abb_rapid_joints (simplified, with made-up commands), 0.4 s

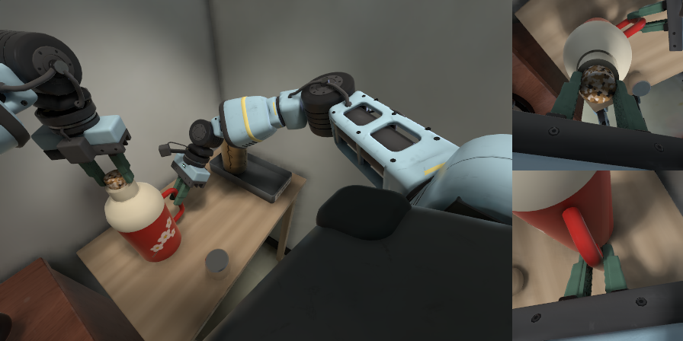R joints -62 145 65 75 141 -48 104, 596 -130 107, 1 65 -76, 100 -1 0, 14. L joints 129 -2 -92 58 -79 95 -153, 570 -37 280, 0 0 -100, -54 -84 0, 38. Torso joints 399. Base. Camera 176 -56 567, 53 -49 -70, -68 -73 0
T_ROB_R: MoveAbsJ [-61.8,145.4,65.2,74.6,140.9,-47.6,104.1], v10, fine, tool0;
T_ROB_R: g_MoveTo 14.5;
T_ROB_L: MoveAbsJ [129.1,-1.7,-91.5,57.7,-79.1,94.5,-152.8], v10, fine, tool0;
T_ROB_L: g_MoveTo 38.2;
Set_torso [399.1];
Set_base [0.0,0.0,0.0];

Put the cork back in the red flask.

T_ROB_R: MoveAbsJ [-61.7,145.3,65.2,74.9,140.8,-47.4,103.9], v10, fine, tool0;
T_ROB_R: g_MoveTo 0.0;
T_ROB_L: MoveAbsJ [128.7,-1.7,-91.7,57.7,-79.3,94.3,-152.6], v20, fine, tool0;
T_ROB_L: g_MoveTo 21.9;
Set_base [0.0,0.1,0.0];
